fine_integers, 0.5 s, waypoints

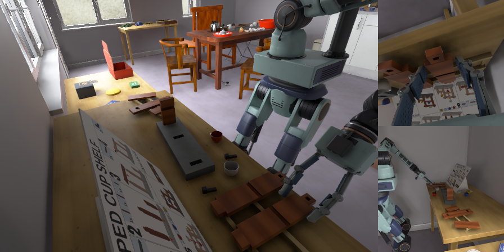R 455 392 40, 70 -7 -71, 11 99 1, 66. Base. Camera 824 525 459, -43 -73 -54, -84 54 -5
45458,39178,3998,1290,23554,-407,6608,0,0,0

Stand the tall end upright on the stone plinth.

45458,39212,4007,1285,23554,-410,4230,0,0,0
